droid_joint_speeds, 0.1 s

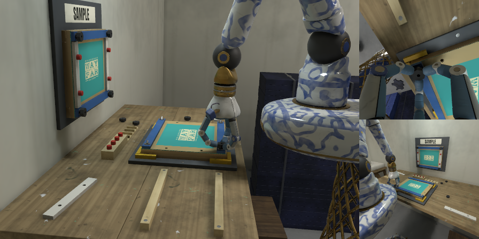R joints -43 32 -22 137 40 17 37, 345 121 51, 0 0 -100, 63 -78 0, 21, tips 0 -20 132, 15 8 132, -16 9 132. Torso joints 573. Base. Camera 362 1056 384, 10 -96 -27, -99 -12 3

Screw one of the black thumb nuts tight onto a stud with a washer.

[-0.42, 0.12, -0.48, 0.00, 0.64, 0.21, 1.60, 0.96, 0.000, 0.000, 0.000, 0.000, 0.000, 0.000, 0.000, 0.000, 0.000, 0.000, 0.000, 0.000, 0.00]
